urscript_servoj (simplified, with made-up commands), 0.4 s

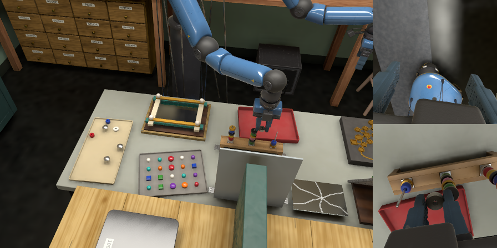R joints -10 34 70 -1 -104 51, 630 -132 166, -1 -1 -100, -65 -76 1, 25. L joints 35 36 66 1 -102 0, 547 528 170, 0 0 -100, 57 -82 0, 94. Torso joints 826. Base. Camera 1187 -816 1078, -58 36 -73, 53 85 0
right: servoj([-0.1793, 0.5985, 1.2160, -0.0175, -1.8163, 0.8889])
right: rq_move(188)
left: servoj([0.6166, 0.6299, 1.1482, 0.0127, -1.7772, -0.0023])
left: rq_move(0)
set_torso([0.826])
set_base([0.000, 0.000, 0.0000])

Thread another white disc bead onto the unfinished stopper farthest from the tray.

right: servoj([-0.2505, 0.7460, 0.9392, -0.0137, -1.6806, 0.9620])
right: rq_move(210)
left: servoj([0.6163, 0.6274, 1.1546, 0.0131, -1.7808, -0.0018])
set_base([0.000, 0.000, 0.0002])
